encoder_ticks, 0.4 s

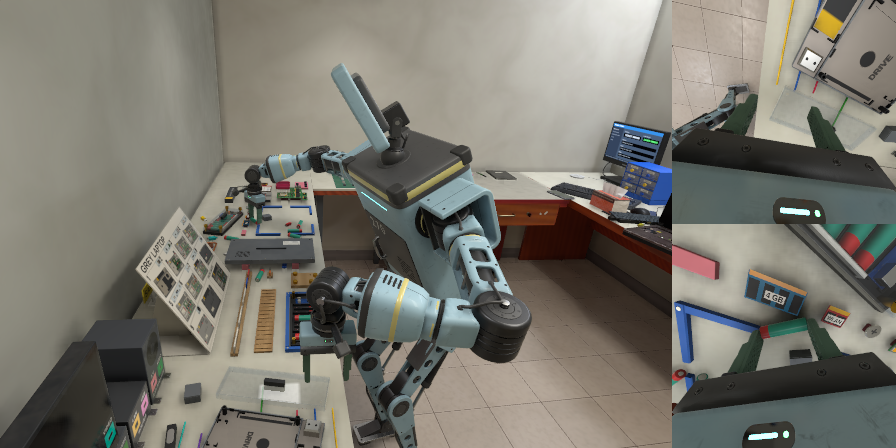R joints 85 85 -77 64 96 -73 -40, 380 -718 825, 1 1 -100, 30 -95 0, 62. L joints 91 70 -65 113 83 -95 -65, 443 379 906, -1 1 -100, 96 -28 -1, 70. Torso joints 411. Base. Camera 689 991 1530, -35 -85 -39, -93 37 4
3020,3015,1176,2776,3141,1218,1596,62,3087,2847,1304,3336,2990,971,1305,70,411,0,0,2048

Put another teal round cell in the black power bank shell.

3051,3060,1214,2875,3112,1154,1642,60,3087,2848,1304,3336,2990,972,1305,71,411,0,0,2048
